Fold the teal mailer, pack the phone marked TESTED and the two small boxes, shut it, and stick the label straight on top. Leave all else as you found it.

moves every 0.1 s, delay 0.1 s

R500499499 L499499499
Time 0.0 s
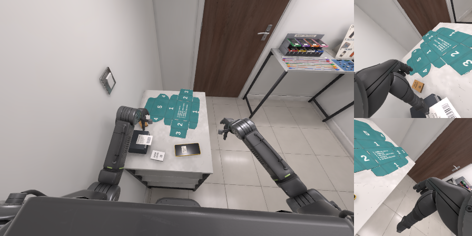C554 R564654343500600500504500600081t513490603i518589604m503590605r489590602l476588586e597613252 L458645351500600500495500400081t513510603i518411604m503411605r489410602l476412586e439625259

B500498501
B499493504
B498486509
B497478513
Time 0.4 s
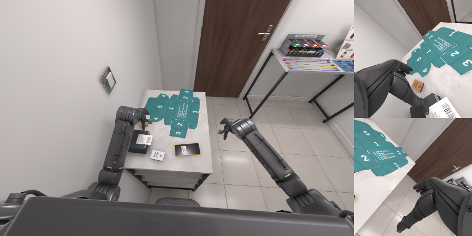C554 R565654343500600500504500600081t513490603i518589604m503590605r489590602l476588586e598613252 L458645351500600500495500400081t513510603i518411604m503411605r489410602l476412586e440625259

B496471517
L504499498 B495465521
B495459524
R500500499 B495454527
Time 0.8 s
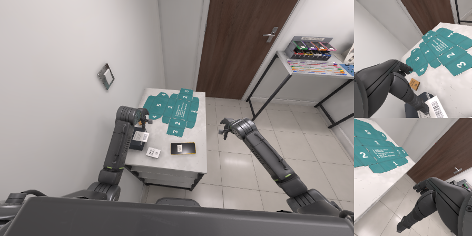C554 R564654343500600500504500600081t513490603i518589604m503590605r489590602l476588586e596613252 L458645351500600500495500400081t513510603i518411604m503411605r489410602l476412586e438625260

B494449530
B493445533
B493441535
B493438537
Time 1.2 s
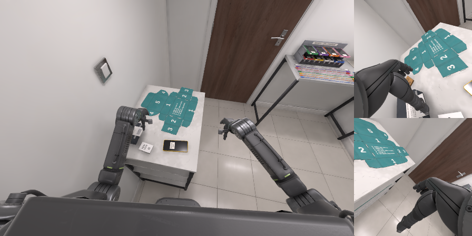C554 R564654343500600500504500600081t513490603i518589604m503590605r489590602l476588586e595613252 L458645351500600500495500400081t513510603i518411604m503411605r489410602l476412586e437625260

B493436538
B493436539
B493435539
B493435538
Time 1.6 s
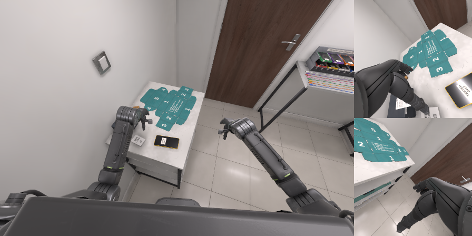C554 R564654344500600500504500600081t513490603i518589604m503590605r489590602l476588586e594613252 L457645351500600500495500400081t513510603i518411604m503411605r489410602l476412586e436625261

B493437537
B493439536
B493441535
B493445533
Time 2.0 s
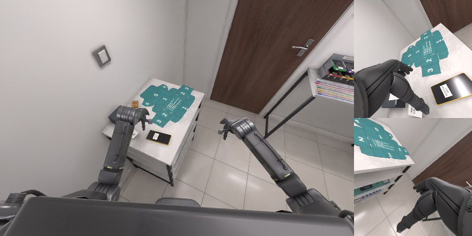C554 R564654344500600500504500600081t513490603i518589604m503590605r489590602l476588586e594613252 L457645351500600500495500400081t513510603i518411604m503411605r489410602l476412586e436625261

B494450530
B495455527
B495460524
B495466521
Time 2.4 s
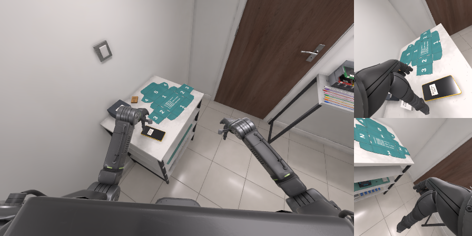C554 R563654344500600500504500600081t513490603i518589604m503590605r489590602l476588586e594613252 L457645351500600500495500400081t513510603i518411604m503411605r489410602l476412586e437625260

B496472517
B498479512
B499486508
B499494504
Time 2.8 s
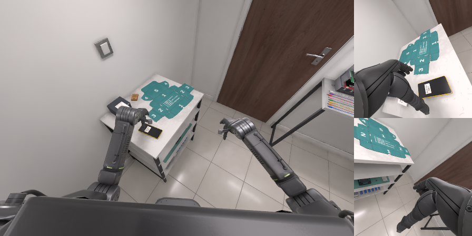C554 R563654344500600500504500600081t513490603i518589604m503590605r489590602l476588586e595613253 L457645351500600500495500400081t513510603i518411604m503411605r489410602l476412586e437625260

hold
hold
hold
hold
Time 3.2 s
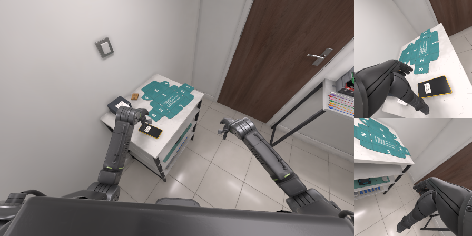C554 R564654343500600500504500600081t513490603i518589604m503590605r489590602l476588586e598613252 L457645351500600500495500400081t513510603i518411604m503411605r489410602l476412586e440625259

hold
hold
hold
hold
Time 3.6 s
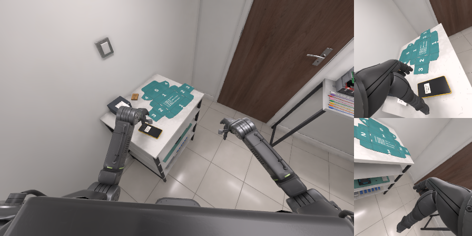C554 R564654343500600500504500600081t513490603i518589604m503590605r489590602l476588586e597613252 L457645351500600500495500400081t513510603i518411604m503411605r489410602l476412586e439625259

hold
B501498502
B504494506
B508488512
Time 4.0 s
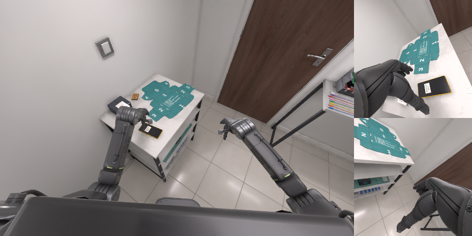C554 R564654343500600500504500600081t513490603i518589604m503590605r489590602l476588586e598613252 L458645351500600500495500400081t513510603i518411604m503411605r489410602l476412586e440625259

B512483517
B516477523
B520472528
B524467533
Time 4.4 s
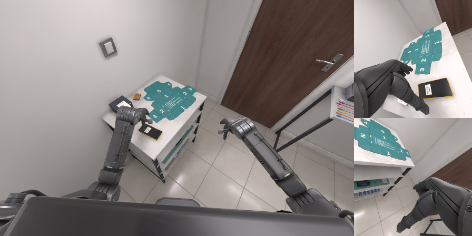C554 R564654344500600500504500600081t513490603i518589604m503590605r489590602l476588586e596613251 L458645351500600500495500400081t513510603i518411604m503411605r489410602l476412586e439625259

B527463538
B530459542
B533455546
B536452549
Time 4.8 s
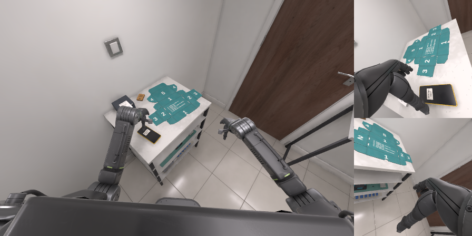C554 R564654344500600500504500600081t513490603i518589604m503590605r489590602l476588586e595613250 L458645351500600500495500400081t513510603i518411604m503411605r489410602l476412586e438625259

B538449552
B540447554
B542445557
B543444559
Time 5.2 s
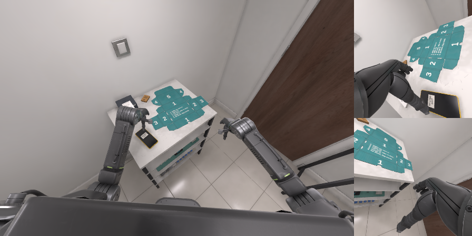C554 R564654344500600500504500600081t513490603i518589604m503590605r489590602l476588586e594613249 L457645351500600500495500400081t513510603i518411604m503411605r489410602l476412586e437625259

B543443559
B543442559
B544442559
B543443559
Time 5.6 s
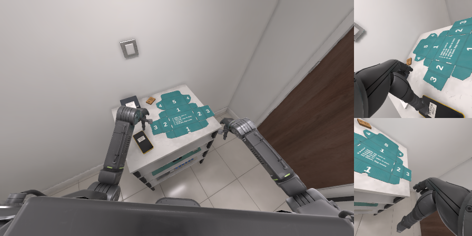C554 R564654344500600500504500600081t513490603i518589604m503590605r489590602l476588586e594613249 L457645351500600500495500400081t513510603i518411604m503411605r489410602l476412586e437625259

B542444558
B541446556
B539448554
B537451551
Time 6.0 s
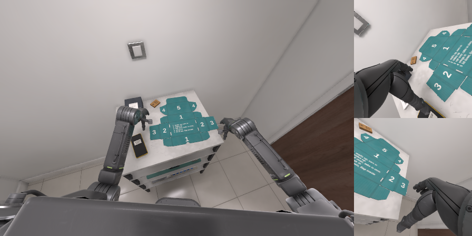C554 R564654343500600500504500600081t513490603i518589604m503590605r489590602l476588586e594613249 L457645351500600500495500400081t513510603i518411604m503411605r489410602l476412586e436625258

B534454547
B532457543
B529461540
B525465536
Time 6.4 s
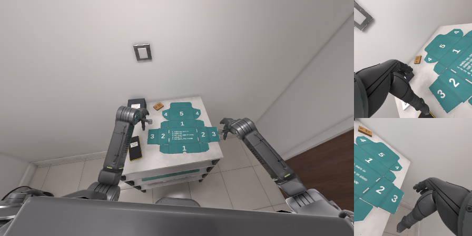C554 R564654343500600500504500600081t513490603i518589604m503590605r489590602l476588586e595613249 L457645351500600500495500400081t513510603i518411604m503411605r489410602l476412586e437625258

B521470531
B518475525
B514480520
B510485515
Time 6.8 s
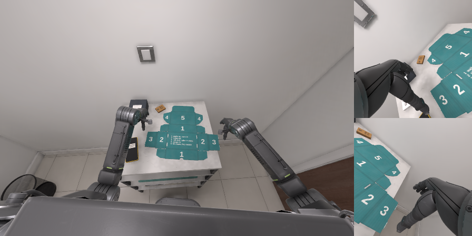C554 R563654343500600500504500600081t513490603i518589604m503590605r489590602l476588586e596613251 L457645350500600500495500400081t513510603i518411604m503411605r489410602l476412586e437625258

B506491509
hold
hold
hold
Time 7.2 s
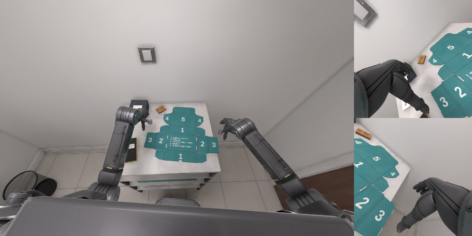C554 R563654343500600500504500600081t513490603i518589604m503590605r489590602l476588586e597613252 L457645350500600500495500400081t513510603i518411604m503411605r489410602l476412586e438625258

R492483491502487501500t500505501i500495501m500494500r500495500l500496502 L511487491501513500500t500495501i500505501m500506500r500506500l500504502e480496504
R487468484504475503500t500511501i500489501m500489500r500489500l500492504 L525475484501527501500t500489501i500511501m500511500r500511500l500508504e458489510
R483457478506466505500t500511501i500487501m500488500r500488500l500492504 L534466477502537501500t500489501i500513501m500512500r500512500l500508504e443481517
R481454476506463505500t500512500i500489500m500488500r500488500l500494503 L535465473501540501500t500488500i500511500m500512500r500512500l500506503e444475522
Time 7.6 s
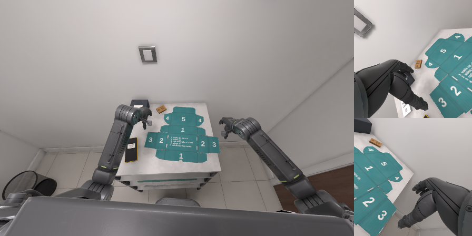C554 R561648340498600502487497599071t513497605i518580606m503582605r490582602l476582589e601610251 L462640348499600501477501403071t513503605i518420606m503419605r489418602l476418589e434624259

R480454476507462505500t500511500i500489500m500488500r500488500l501492502 L534466472501541501500t500489500i500511500m500512500r500512500l501508502e450470527
R480454476507461505500t500512500i500489500m500488500r500488500l501490502 L533466472501542501500t500488500i500511500m500512500r500512500l501510502e455465533
R481455477506461506500t500512500i500489500m500488500r500488500l500489501 L532466473501542501500t500488500i500511500m500512500r500512500l500511501e461460538
R481455477506461506500t500501500i500499500m500499500r500494500l500492500 L532466474500542501500t500499500i500501500m500501500r500506500l500508500e468457541
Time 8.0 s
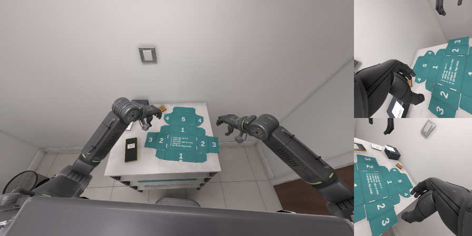C554 R555633333491599508446488583043t513511605i518566606m503567605r490567602l477571592e613598249 L475628340498600504435502424043t513489605i518434606m503433605r490433602l477429592e416615268

R481455477506462506500t501512498i500494499m500497499r500495500l500492500 L532466474500541501500t501488498i500506499m500503499r500505500l500508500e477455543
R481454477506462505500t500500499i500496500m500497500l500499500 L533465473500541501500t500500499i500504500m500503500r500502500l500501500e485454543
R480453476506462505500t500503500i500496500m500495500l500497500 L534464472500541501500t500496500i500504500m500505500r500502500l500503500e494454544
R481454477506463505500t500511498i500493499m500497500 L532465474500539500500t500489498i500507499m500503500e502456542
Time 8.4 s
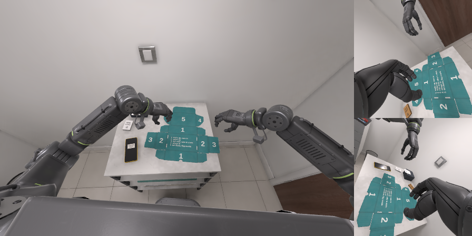C554 R548618325481598508416480551031t513518604i518560605m503562605r490561602l477564592e620588251 L486617331498600506407500464030t513482604i518440605m503438605r490439602l477436592e407600282

R486467483505473504500t502528491i500485496m500493498 L522475481500528500500t502472491i500515496m500507498e504468530
Rt500499500i500501500m500499500 Lt500500501i500501500m500501500
R497493496t499490503 L504495495t499511503i500494502m500499501
Rm500503501 Lt499516504i500491502m500497501
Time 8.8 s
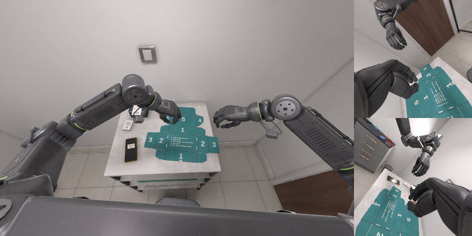C554 R544608320475597507406474524013t513530602i518554604m503557605r490560602l477562592e620586255 L493609326499600507400500493012t513469602i518447604m503443605r490440602l477438592e407589293

hold
hold
L499499499
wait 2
L499498499
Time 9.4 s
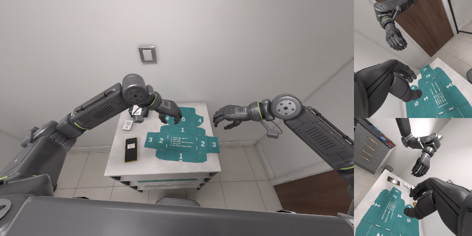C554 R544607320475597507406474524027t512519605i518559605m503560605r490560602l477562592e620586255 L494609325500600507400500493028t513481604i518441605m503440605r490440602l477438592e407588293

hold
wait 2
L499500498
R499502499 L499502498
R499506499e498509501 L499507498e500507500
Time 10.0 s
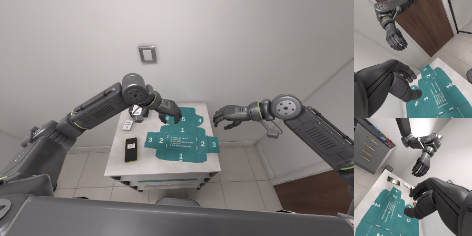C554 R544607320475597507406474524028t512519605i518559605m503560605r490560602l477562592e620586255 L493609326500600507400500493028t513481604i518441605m503440605r490440602l477438592e407588293

R499512498e498516501 L500512499e501513501
R499517498e499521501 L500518499e501519501
R500522499e499524501 L500522499e501523501
R500528499e499527500 L499527499e500526499
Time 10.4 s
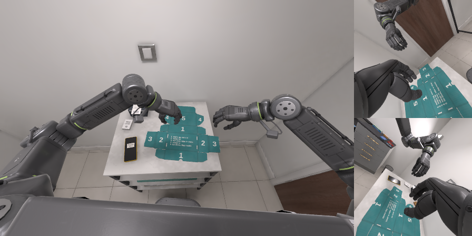C554 R544608320475597507406474524028t512519605i518559605m503560605r490560602l477562592e619587255 L494609325500600507400500493028t513481604i518441605m503440605r490440602l477438592e407588293

R500531499e499529500 L499531499e500528498
R499531499e499529500 L499531499e500528499
R499528499e499528501 L499528499e500528500
R499526499e499528501 L499526499e501527500
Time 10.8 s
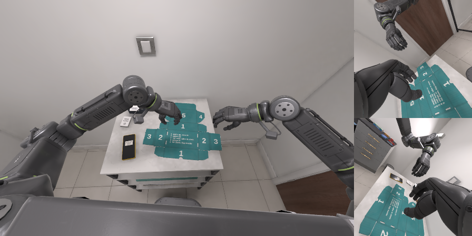C554 R544609320475597507406474524028t512519605i518559605m503560605r490560602l477562592e619587255 L493610325500600507400500493028t513481604i518441605m503440605r490440602l477438592e407589293

R499525499e499527501 L500526499e501526500
R499524498e499526501 L500525499e501525500
R500523498e500525501 L500524498e500525501
R500524499e500526501 L499524498e500526501
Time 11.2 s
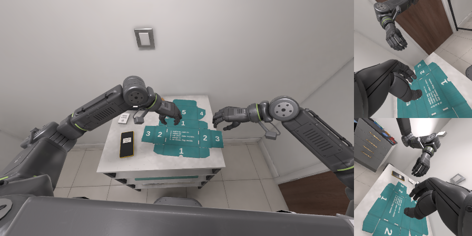C554 R544609320475597507406474524028t512519605i518559605m503560605r490560602l477562592e619588255 L493611326500600507400500493028t513481604i518441605m503440605r490440602l477438592e407589293

R500526499e500527501 L499526499e500527500
R499526499e499527501 L499525499e501527500
R499525499e499526501 L500525499e501526501
R499525499e499526501 L500525499e501525501
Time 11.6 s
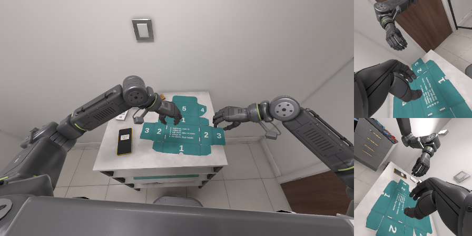C554 R544609320475597507406474524028t512519605i518559605m503560605r490560602l477562592e619587255 L493610326500600507400500493028t513481604i518441605m503440605r490440602l477438592e407589293

R500524499e499526501 L500524499e500525501
R500525499e499526501 L499525499e500525500
R499525499e499526501 L499525499e500525500
R499525499e499526501 L499525499e500525500
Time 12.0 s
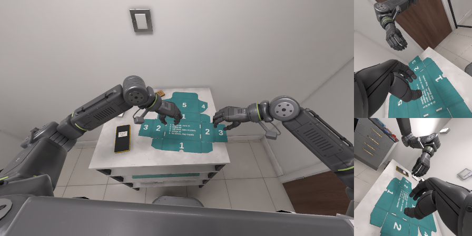C554 R544609320475597507406474524028t512519605i518559605m503560605r490560602l477562592e619587255 L494610326500600507400500493028t513481604i518441605m503440605r490440602l477438592e407589293

R499524499e500526501 L499524499e501525500
R500524499e500526501 L500524499e501526500
R500524499e500526501 L500524499e501526501
R500525499e500527501 L500525499e500526501
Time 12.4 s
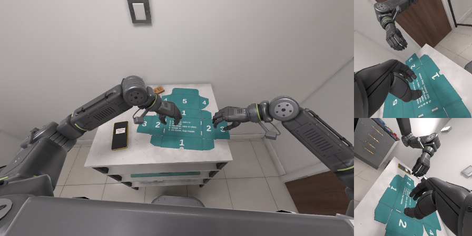C554 R544609320475597507406474524028t512519605i518559605m503560605r490560602l477562592e619588255 L493611326500600507400500493028t513481604i518441605m503440605r490440602l477438592e407589293

R499525499e500527501 L499526499e500526501
R499524499e500527502 L499524499e500526501
R499520499e500525502 L499520499e501525502
R500514499e500519502 L500514499e501519502
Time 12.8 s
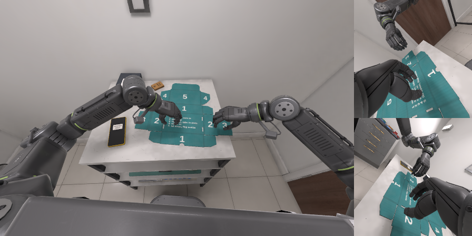C554 R544609320475597507406474524028t512519605i518559605m503560605r490560602l477562592e619587255 L493610326500600507400500493028t513481604i518441605m503440605r490440602l477438592e407589293

R500508498 L500508499
hold
hold
R499500499
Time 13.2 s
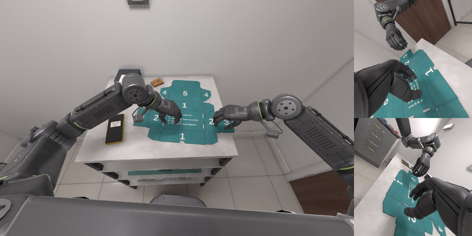C554 R544607320475597507406474524028t512519605i518559605m503560605r490560602l477562592e619587255 L494609326500600507400500493028t513481604i518441605m503440605r490440602l477438592e407588293

hold
hold
hold
R501525500501500505500 L500512499e497500498
R503546501501499509500 L501523500500500499500e495500496
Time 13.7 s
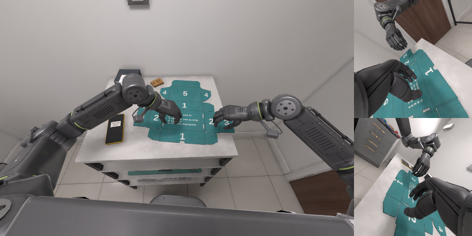C554 R544608320475597507406474524028t512519605i518559605m503560605r490560602l477562592e619587256 L494609326500600507400500493028t513481604i518441605m503440605r490440602l477438592e407588293

R503544500501500509500 L501530500e495503494
L500530500
L499526499
R499501499 L499523499
